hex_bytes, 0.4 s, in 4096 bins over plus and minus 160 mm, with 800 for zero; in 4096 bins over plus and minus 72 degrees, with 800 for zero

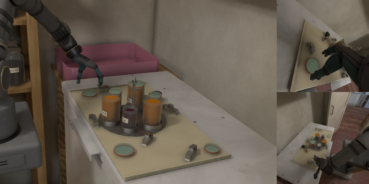R -163 500 1262, 0 100 -1, 98 -1 -21, 74, tips 13 -4 105, 18 83 106, 4 82 105. Base. Camera 562, 2 39 92, 100 -5 0

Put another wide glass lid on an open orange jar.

7F680181280080080015D800800800800800800800800800800800800
